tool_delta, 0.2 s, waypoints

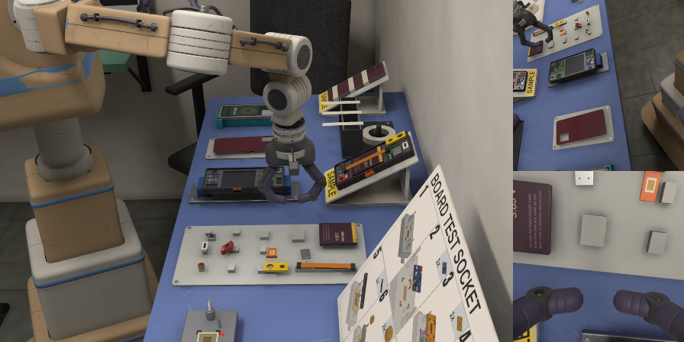R 24 744 1116, 0 100 1, -100 0 -1, 21, tips 0 -19 130, 0 18 130. L -236 499 1536, 17 67 -73, -93 35 11, 126, tips 0 75 146, 0 -74 147. Base. Camera 800, -3 51 86, 100 6 0

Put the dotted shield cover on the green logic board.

R549491509500501498501t500500500i500500500 L500500500 B500500500
